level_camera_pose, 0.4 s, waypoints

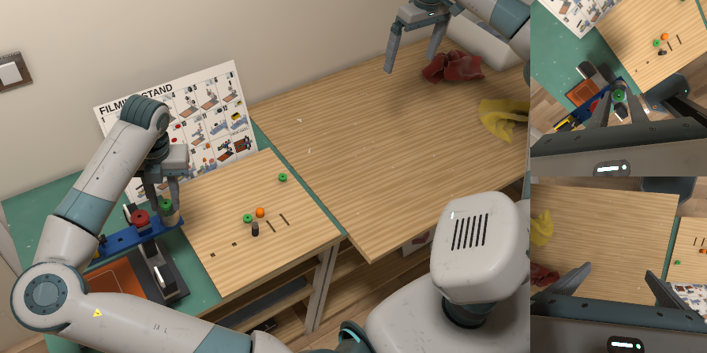R 400 775 1062, 0 100 0, -90 0 -44, 128. L -204 856 640, 0 100 0, 100 0 5, 35. Camera 1123, 1 76 64, 100 -2 0
R600694516500600500410500456128 L449714410500600500600500505035

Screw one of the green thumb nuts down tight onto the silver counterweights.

R600694516500600500410500455128 L449714410500600500557500582035
